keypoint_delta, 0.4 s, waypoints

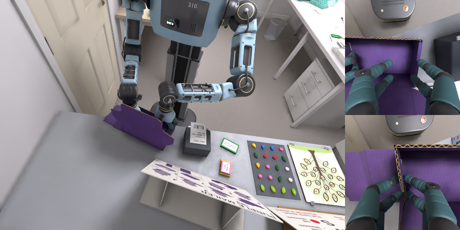R -125 779 506, -1 100 -2, 91 0 -42, 4, tips 17 -9 130, 19 10 130, -19 11 129, -19 -8 130. L 31 709 445, -1 100 -4, 92 -1 -40, 49, tips 19 38 132, 19 -28 131, -19 -28 131, -19 25 131. Base. Camera 1582, 8 81 58, 99 -10 0

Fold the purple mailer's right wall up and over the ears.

R490447504475500515528500492t501486501i500514500m500513501r500483501 L477505522476495468492495461t500491499m500500500r500503500 B500500500
